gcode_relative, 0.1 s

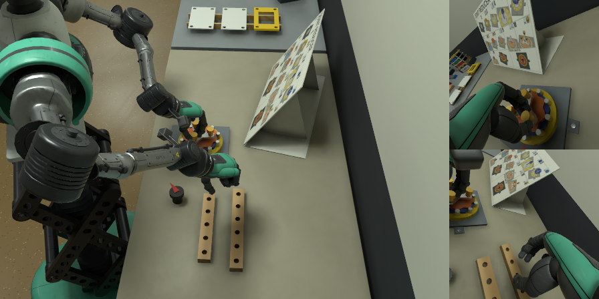R 359 -300 129, 3 1 -100, 94 35 3, 30, tips 15 24 124, 23 69 125, 6 70 125, -10 40 66, -22 39 60. L 355 -54 79, 3 1 -100, -92 -40 -3, 13, tips 15 -34 124, 24 -61 124, 6 -62 125, -10 -40 60, -21 -40 55. Base. Camera 141 -1041 1051, 21 67 -72, 95 -30 0

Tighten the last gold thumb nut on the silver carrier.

T1 G91 G1 X0.0 Y0.0 Z0.0 A0.0 B0.0 C0.0 S29.8
T2 G91 G1 X0.1 Y-0.3 Z-0.4 A0.0 B0.0 C-11.9 S0.0
